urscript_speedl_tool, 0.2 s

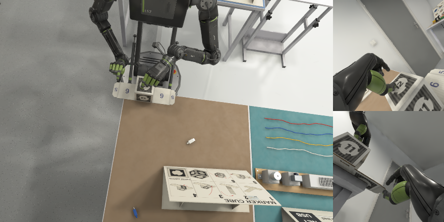R -138 1100 589, -10 0 -99, 0 -100 0, 6, tips 16 31 123, 16 62 124, 6 44 73, -10 40 65, -21 39 59. L 11 972 494, -40 76 -51, 47 65 60, 21, tips 15 -22 124, 15 -73 125, 6 -43 74, -10 -40 66, -21 -39 59. Base. Camera 1101, 11 93 35, 99 -12 0

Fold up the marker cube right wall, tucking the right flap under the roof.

speedl(in_tool([0.001, 0.009, 0.062, 0.00, 0.00, 0.00]), a=5) # right
rq_move(254) # right
set_thumb([0.000, 0.009, 0.000]) # right
set_index([-0.001, -0.012, 0.000]) # right
set_middle([0.000, 0.000, 0.000]) # right
set_ring([0.000, 0.000, 0.000]) # right
set_little([0.000, 0.000, 0.000]) # right
speedl(in_tool([0.002, 0.018, 0.016, 0.00, 0.00, 0.00]), a=5) # left
rq_move(194) # left
set_thumb([0.000, 0.000, 0.000]) # left
set_index([0.000, 0.000, 0.000]) # left
set_middle([0.000, 0.000, 0.000]) # left
set_ring([0.000, 0.000, 0.000]) # left
set_little([0.000, 0.000, 0.000]) # left
set_base([0.000, 0.000, 0.00])
